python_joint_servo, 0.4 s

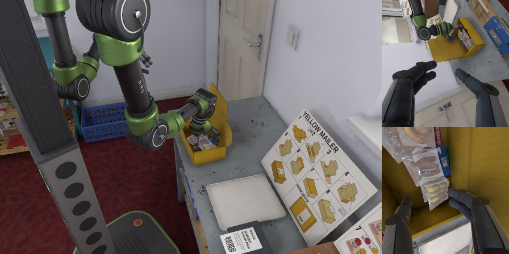R joints -19 1 81 9 -94 39, 469 -111 69, 39 -15 -91, 85 -32 42, 71, tips 0 -75 146, 12 12 147, -12 13 146. L joints 37 -13 126 28 -111 -98, 388 236 325, 36 -83 -42, -2 44 -90, 34, tips 0 26 145, 12 -25 147, -12 -25 147. Torso joints 796. Base. Camera -201 -859 977, 47 62 -63, 79 -62 -3
right.servo_j([-0.323, 0.019, 1.421, 0.165, -1.646, 0.679])
right.gripper.move(0.071)
right.move_thumb(0.000, -0.075, 0.146)
right.move_index(0.012, 0.012, 0.147)
right.move_middle(-0.012, 0.013, 0.146)
left.servo_j([0.642, -0.223, 2.194, 0.493, -1.932, -1.716])
left.gripper.move(0.034)
left.move_thumb(0.000, 0.026, 0.145)
left.move_index(0.012, -0.025, 0.147)
left.move_middle(-0.012, -0.025, 0.147)
torso.move(0.796)
base.move(0.000, 0.000, 0.000)

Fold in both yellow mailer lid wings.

right.servo_j([-0.333, -0.016, 1.660, 0.179, -1.855, 0.726])
right.move_index(0.012, 0.013, 0.147)
right.move_middle(-0.012, 0.014, 0.146)
left.move_index(0.012, -0.024, 0.147)
left.move_middle(-0.012, -0.025, 0.146)
